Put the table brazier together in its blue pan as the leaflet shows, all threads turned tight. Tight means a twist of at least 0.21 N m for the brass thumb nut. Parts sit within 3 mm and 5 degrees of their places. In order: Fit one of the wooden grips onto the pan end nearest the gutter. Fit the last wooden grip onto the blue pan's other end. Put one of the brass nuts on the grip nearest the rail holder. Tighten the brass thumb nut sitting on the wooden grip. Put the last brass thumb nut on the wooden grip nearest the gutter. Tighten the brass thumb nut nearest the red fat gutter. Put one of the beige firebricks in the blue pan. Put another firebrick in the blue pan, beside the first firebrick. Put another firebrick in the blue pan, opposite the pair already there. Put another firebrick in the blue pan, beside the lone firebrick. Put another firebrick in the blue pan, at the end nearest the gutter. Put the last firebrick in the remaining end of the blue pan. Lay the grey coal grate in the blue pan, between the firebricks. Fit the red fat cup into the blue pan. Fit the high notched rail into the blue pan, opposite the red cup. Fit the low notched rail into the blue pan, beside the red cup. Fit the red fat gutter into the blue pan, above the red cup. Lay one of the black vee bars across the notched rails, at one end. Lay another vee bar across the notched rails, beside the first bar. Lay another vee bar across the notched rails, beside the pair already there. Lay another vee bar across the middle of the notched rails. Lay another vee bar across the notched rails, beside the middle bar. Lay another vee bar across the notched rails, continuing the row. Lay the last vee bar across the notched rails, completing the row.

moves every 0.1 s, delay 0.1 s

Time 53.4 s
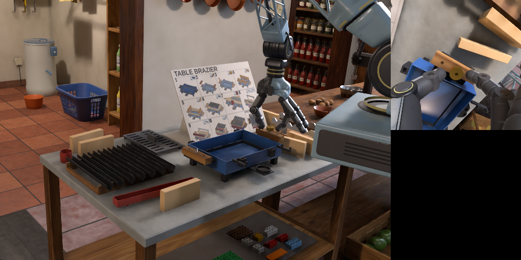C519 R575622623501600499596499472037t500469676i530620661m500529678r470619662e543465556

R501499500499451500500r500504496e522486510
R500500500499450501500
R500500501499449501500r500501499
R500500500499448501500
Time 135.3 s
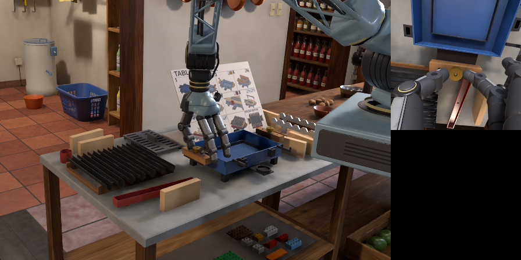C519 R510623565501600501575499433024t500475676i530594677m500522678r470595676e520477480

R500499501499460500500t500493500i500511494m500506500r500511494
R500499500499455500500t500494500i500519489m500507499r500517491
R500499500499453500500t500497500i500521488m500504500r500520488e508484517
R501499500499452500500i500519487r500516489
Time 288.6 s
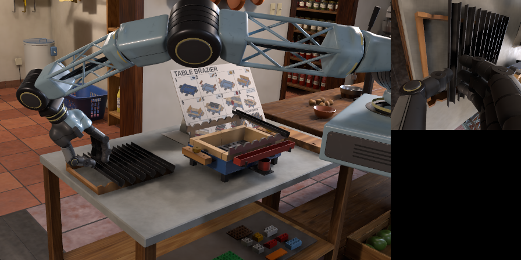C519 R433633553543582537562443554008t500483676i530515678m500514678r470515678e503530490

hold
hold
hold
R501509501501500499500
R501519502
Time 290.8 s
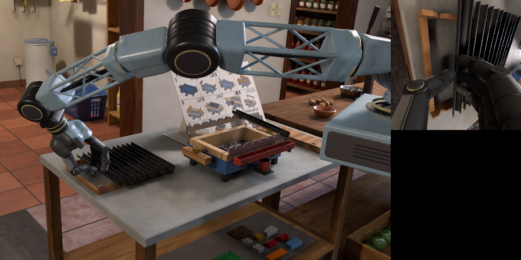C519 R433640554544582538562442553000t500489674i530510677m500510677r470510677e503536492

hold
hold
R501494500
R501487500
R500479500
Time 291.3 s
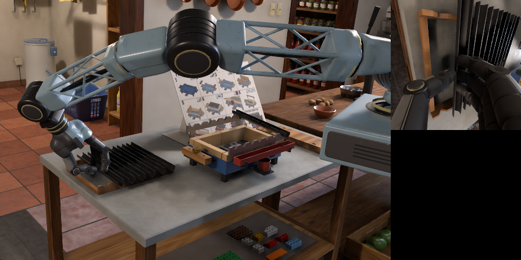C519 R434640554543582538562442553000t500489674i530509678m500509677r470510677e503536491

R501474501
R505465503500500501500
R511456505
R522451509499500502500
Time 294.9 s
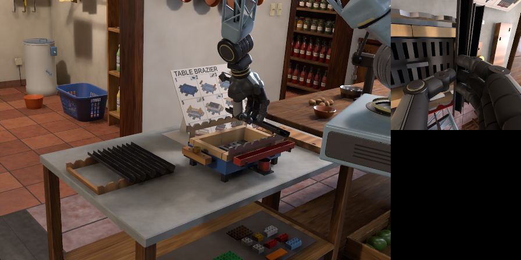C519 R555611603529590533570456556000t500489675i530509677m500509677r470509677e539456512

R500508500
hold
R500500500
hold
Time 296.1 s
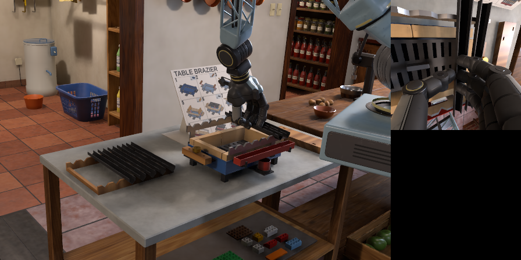C519 R555615603530590533571456556000t500487675i530510677m500510677r470510677e537459513

Rt500497500i500503500m500503500r500504500
Ri500503500m500503500
Rt500499500i500503501m500503501
R500501500t500501500i500503501m500503501r500503501
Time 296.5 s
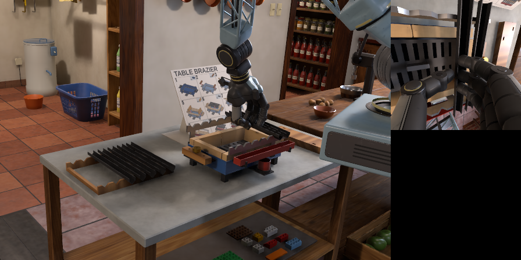C519 R555615603530590533571456556004t500485675i530512677m500512676r470512676e536459513

R499500500
R499500500
R500500500m500502501r500502501
hold
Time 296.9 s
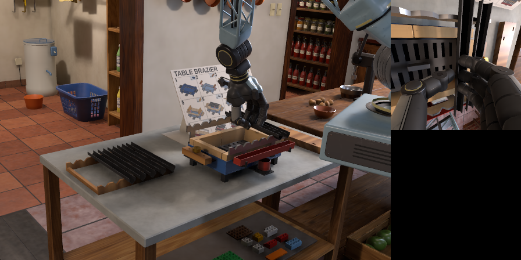C519 R554615603530590533571456555005t500486675i530514677m500514677r470514677e536459513

Rm500501501r500501501
hold
R500499500i500500501r500500501
R499492499m500500501
R495485498
R484483493500500499500t500499500m500499500
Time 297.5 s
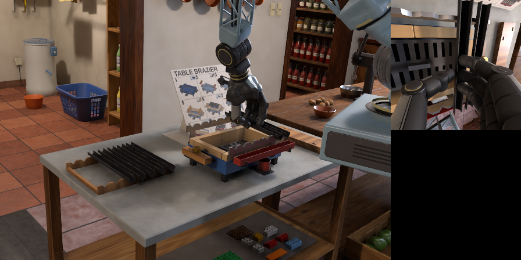C519 R554613603530590533571456556005t500486675i530514678m500514678r470514678e537458512

R470488487t500498501i500501500m500500499
R457494482501500498500
R450498479t500498501m500501500
R446500478501500498500
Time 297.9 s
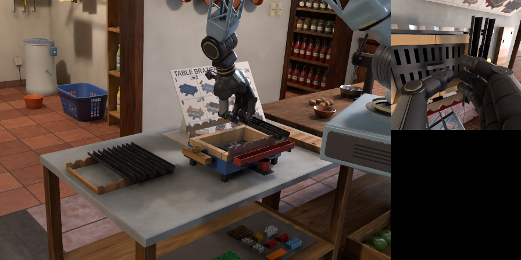C519 R541608598531589533570455555006t500485675i530515678m500514677r470515678e536458503

R445500478e487515477
R445501478500499498500t500499500e488516480
R447500477500499498500t500499500e488517481
R447501478501500498500t500499500r500501500e487520481
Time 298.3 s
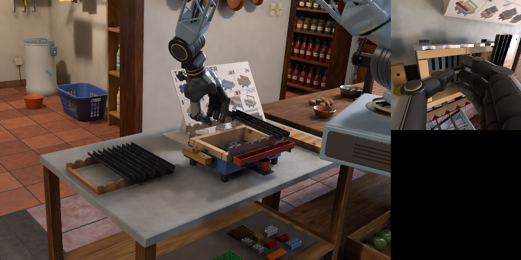C519 R521608590533588534569453555008t500484676i530515678m500515678r470514678e531464493

R446500477501500498500
R446501478
R446500478500500499500
R446501478501500498500
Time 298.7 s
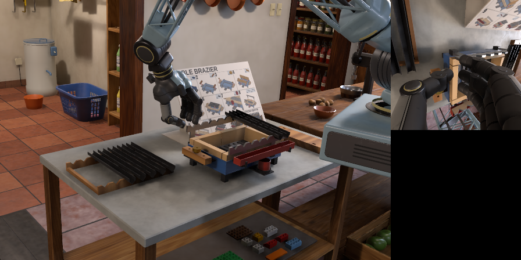C519 R497608581536587535567450555008t500483676i530515678m500515678r470515678e525473486

R446501478
R446501478501499498500
R447500479
R447502478500500499500
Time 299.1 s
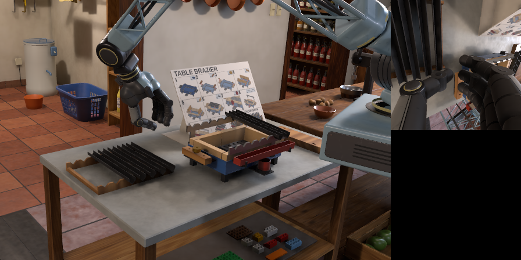C519 R475608572538585536565447554008t500483676i530515678m500515678r470515678e519483482

R446505478500500499500
R447509478500500498500
R449513480501500498500
R456524483501500498500
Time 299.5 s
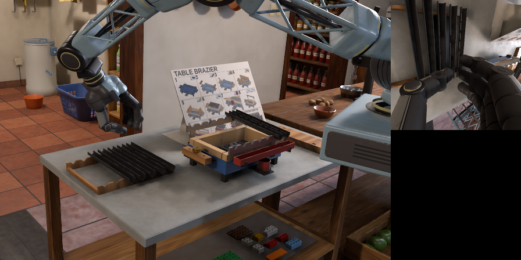C519 R453610564541584536564445554008t500483676i530515678m500515678r470515678e512497483

R465536487
R480544493500500499500
R493543498
R501535501500500500500
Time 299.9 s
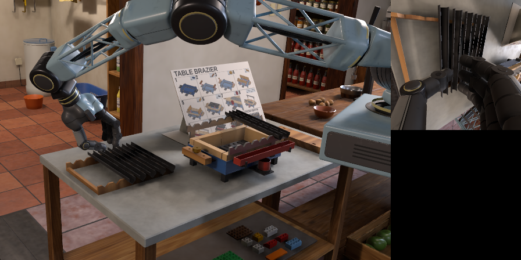C519 R440624559543582537562443553008t500483676i530515678m500515678r470515678e506517488

R501525501
R500513501
hold
R501499500
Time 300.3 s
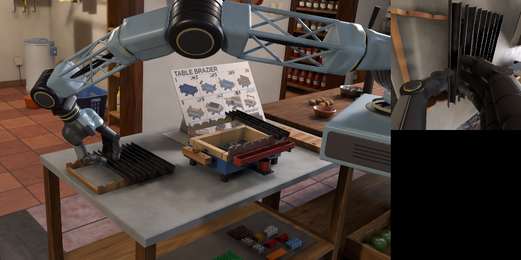C519 R440633559543582537562443553008t500483676i530515678m500515678r470515678e504525489

hold
hold
R500510501500499500500
R501519501
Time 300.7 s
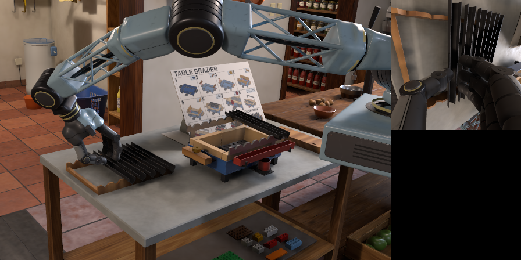C519 R440633559543582537562443553008t500483676i530515678m500515678r470515678e504524489

R501521501
R500514500
R500506500
hold
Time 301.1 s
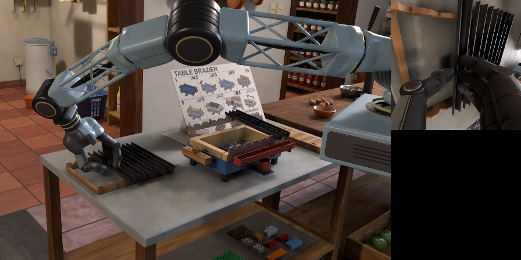C519 R440640559543582538562443554008t500483676i530515678m500515678r470515678e503529490

hold
Rt500503500i500496500m500497500r500497500
Rt500505500i500495500m500495500r500496500
Ri500495500r500496500
Rt500505500i500501499m500501500r500501500
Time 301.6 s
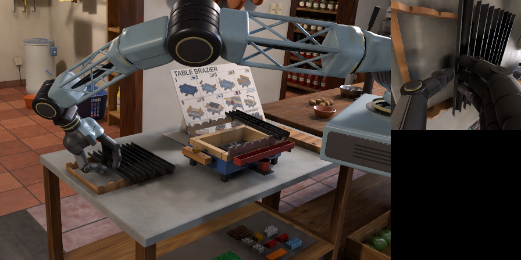C519 R440640559543582538562443554006t500484676i530513678m500513678r470513678e503529490

Rt500503499i500497499m500498500r500499500
Rt500511495i500493497m500494498r500494498
Rt500518490i500487495m500488495r500489495
Rt500520489i500486494m500487494r500488495
Rm500488495
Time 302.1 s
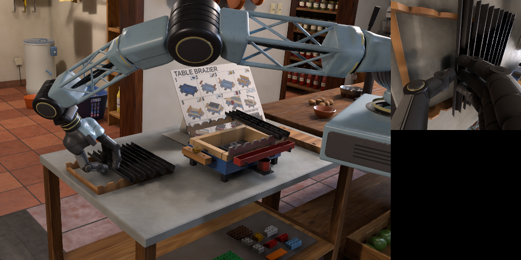C519 R441640560543582538562443554000t500489675i530511678m500510678r470511677e503529490

hold
hold
R500494500
R500487500
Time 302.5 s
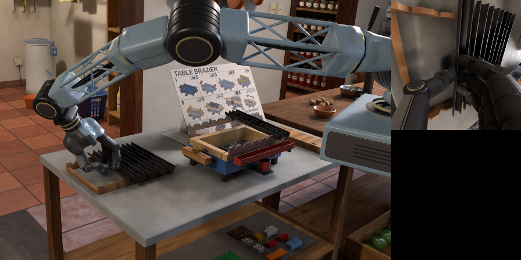C519 R441640560543582538562443554000t500490674i530510678m500510677r470510677e503529490

R500480501
R501475501
R505468502
R509459503500500501500
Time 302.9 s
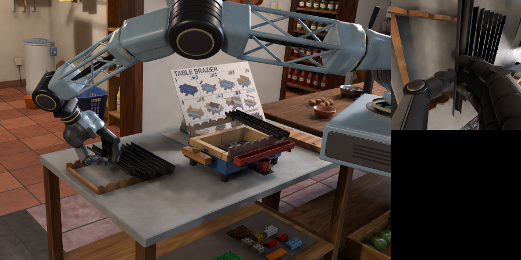C519 R441633560543582538562443554000t500490674i530510678m500510677r470510677e504524489

R519453507499500502500
R529453511499500502500
R540460516499500502500
R547469517499500502500
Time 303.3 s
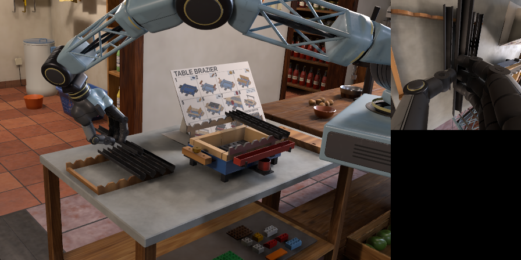C519 R448616562540584537563445555000t500490674i530510677m500510677r470510677e509506485

R551478519499500502500
R553484520
R555490521500501501500
R556494521500501502500
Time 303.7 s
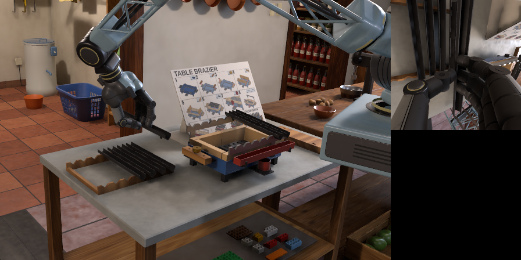C519 R465607568537586536565448555000t500490674i530510677m500510677r470510677e517486482

R556497521
R556498522499500501500
R555499522499500501500
R556499522499500502500
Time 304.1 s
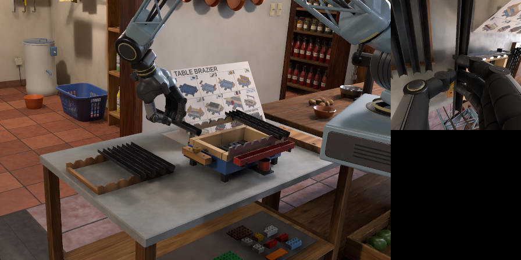C519 R490606577535587535567451555000t500490674i530509677m500510677r470510677e525474483

R556499521
R555499520500500502500
R555499521
R556499521499501501500
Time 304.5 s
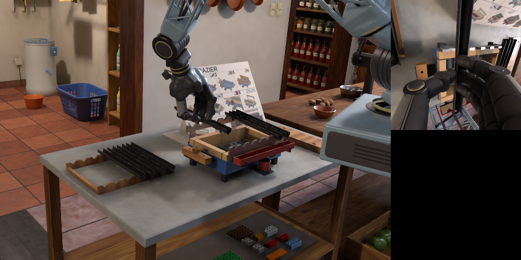C519 R513606585532588534568453556000t500490674i530509677m500510677r470510677e531464489

R556499521499501501500
R554500521499500501500
R550501519500500501500
R543503516500500501500
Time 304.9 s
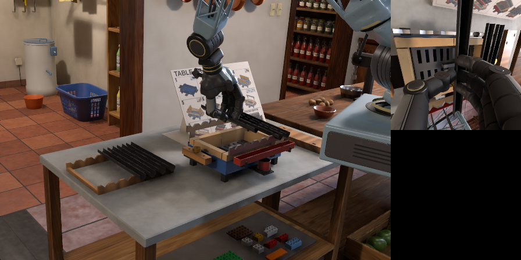C519 R536606593531589533570455556000t500490674i530509677m500510677r470510677e537457497

R528508510
R513512505
R502510501500500500500
hold
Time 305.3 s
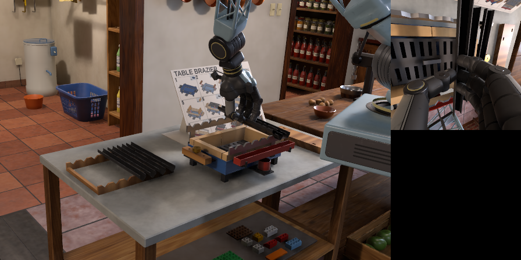C519 R548609597529590533570456556000t500490674i530509677m500510677r470510677e538456504

hold
hold
hold
hold
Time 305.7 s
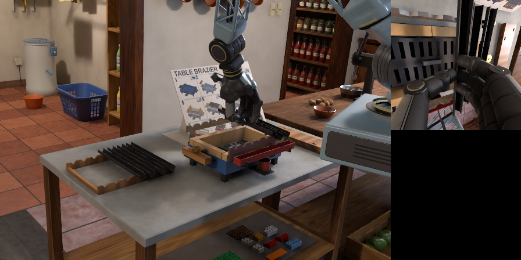C519 R548610597529590533570456556000t500490674i530509677m500510677r470510677e538456505

R500505500
R499510500501501499500
R499512500
R499510499t500518492i500489496m500488495r500489496
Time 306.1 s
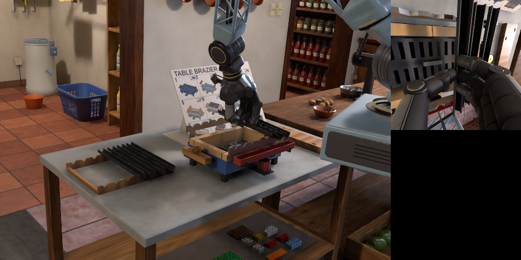C519 R548611597529590533570456556000t500490674i530509677m500510677r470510677e536458505

hold
R500502500
hold
hold
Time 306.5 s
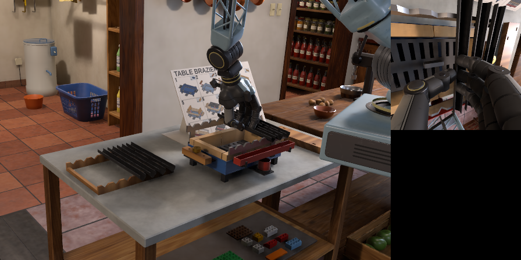C519 R548615597531589534570455555000t500490675i530509678m500509677r470510677e534460505

R500501500t500509496i500494498m500494498r500494498
Rt500499500i500499500m500499500r500499500
Ri500501500m500501500r500501500
Rt500499500
Rt500499500i500501500m500501500r500501500
Ri500502500m500502500r500502500
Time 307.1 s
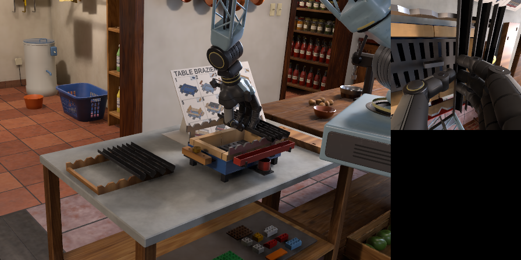C519 R548615597531589534570455555000t500488675i530510678m500511678r470511678e534460505

Rt500497500i500504500m500504500r500504500
Rt500497500
Ri500504500m500504500r500504500
Ri500504500m500504500r500504500
hold
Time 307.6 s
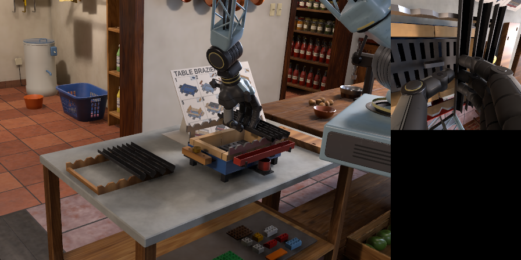C519 R548615597531589534570455555004t500485675i530513677m500513677r470513677e534461505

R500500500i500503501r500503501
R499500499
Rm500502501
Rm500501501r500501501
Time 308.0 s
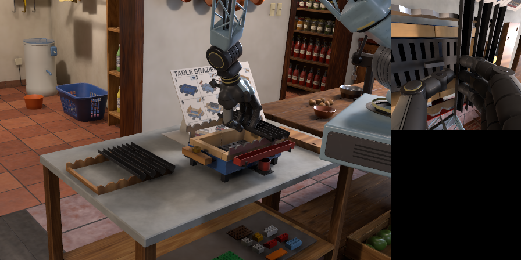C519 R547615597531589534570455555007t500485675i530515677m500515677r470515677e534461504

Ri500501501
Ri500500501m500500501
R500499501t500501500r500500501
R499492500
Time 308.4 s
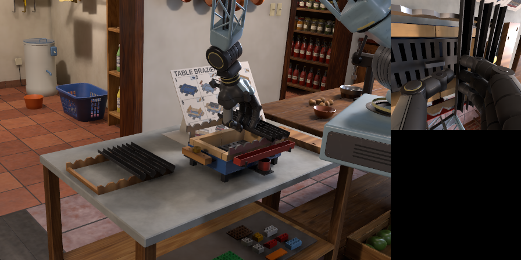C519 R547615596531589534570455555008t500485675i530515678m500515678r470516678e534461504

R495484498m500499500
R481483493500500499500t500499500r500499500
R467488488
R452495484500500498500t500498501
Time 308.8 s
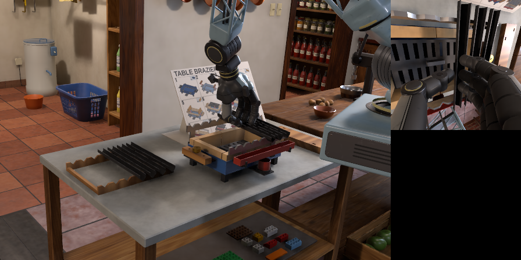C519 R546610596530589534570455555007t500485675i530515679m500515678r470516678e536458501

R446498481501500498500e488515478
R443500481501500498500e486518479
R442501480501500498500t500499500
R442501480500500498500
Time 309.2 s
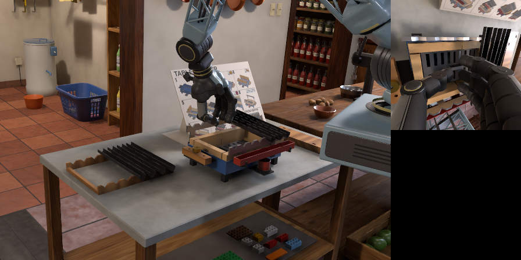C519 R524608589533588534569453555008t500484676i530515679m500515678r470515678e532463492

R442501480500499498500
R442500481501499498500m500501500
R442501481501500498500
R442501480501500498500
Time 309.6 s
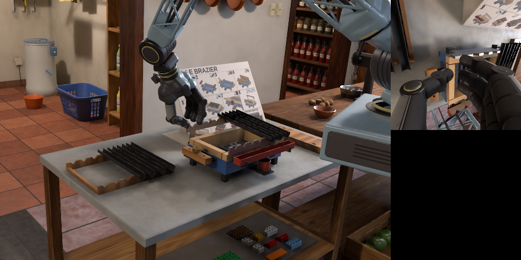C519 R500608582536587535567450555008t500483676i530515679m500515678r470515678e525473485

R443501481
R443501481500499499500
R443503481500500498500
R443507481501500498500
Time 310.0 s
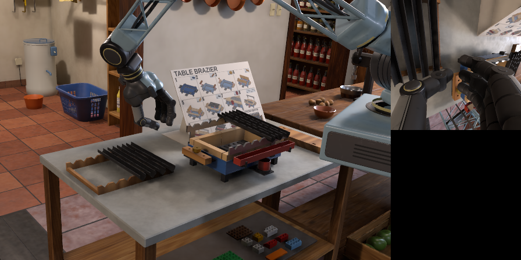C519 R476608574538585536566448554009t500483676i530515679m500515678r470515678e518484483

R444512481501500498500
R450522483501500498500
R459534487501500498500
R476544494
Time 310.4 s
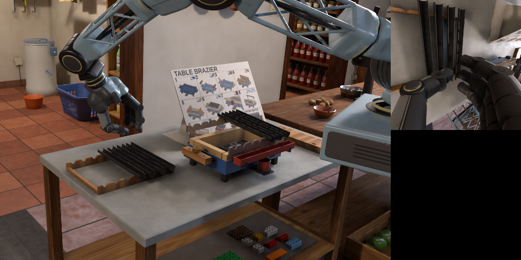C519 R454612567541583537564444554009t500483676i530515679m500515678r470515678e510501485

R491545498500499499500
R501537501
R501527501
R501514501
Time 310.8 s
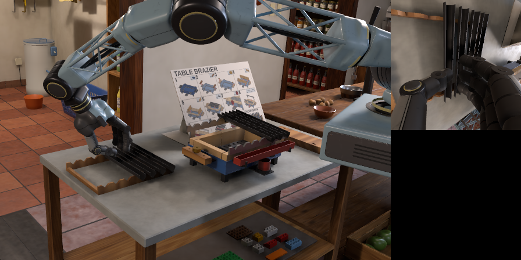C519 R447629565544582538562442554009t500483676i530515679m500515678r470515678e505518488

R501505500
hold
R500499500
hold
